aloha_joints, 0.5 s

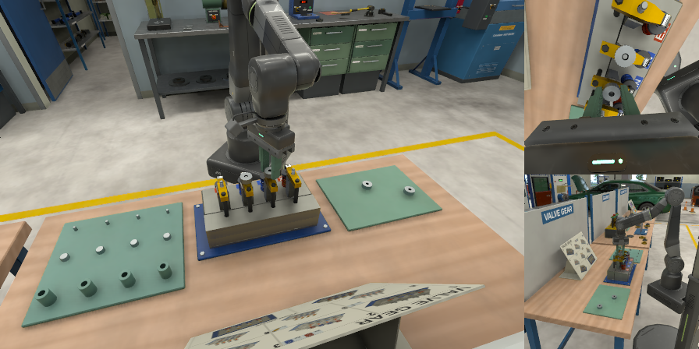R joints -48 15 98 0 68 -106, 359 235 167, 0 0 -100, -45 -89 0, 29. Torso joints 425. Base. Camera 819 437 561, -70 -34 -63, -43 90 -1
[-0.833, 0.256, 1.707, 0.007, 1.178, -1.845, 0.26, 0.425, 0.000, 0.000, 0.000]

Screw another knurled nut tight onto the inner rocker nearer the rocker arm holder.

[-0.836, 0.255, 1.710, 0.003, 1.171, -0.639, 0.23, 0.425, 0.000, 0.000, 0.000]
